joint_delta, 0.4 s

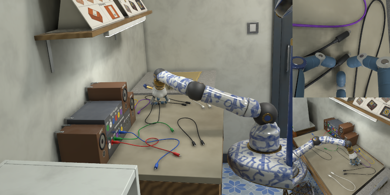R joints -14 68 -79 62 55 60 80, 687 -289 17, 25 -49 -83, -58 -77 27, 24, tips 0 -20 133, 17 10 133, -18 10 132. Torso joints 380. Base. Camera 29 1586 687, 35 -89 -30, -94 -34 -8

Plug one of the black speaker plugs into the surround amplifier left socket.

R499507508508504485498501t500500500i500500500m500500500 B500500500
